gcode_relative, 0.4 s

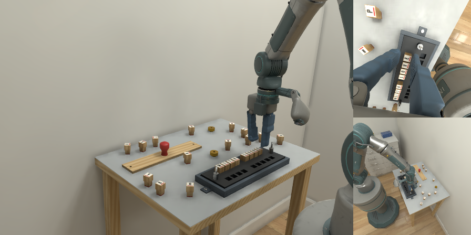R 408 -272 67, -3 1 -100, -99 13 3, 29. Camera -35 643 494, 63 -70 -34, -74 -67 2

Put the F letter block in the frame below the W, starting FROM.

G91 G1 X29.7 Y-61.8 Z21.8 A-0.3 B-0.6 C-19.9 S28.6
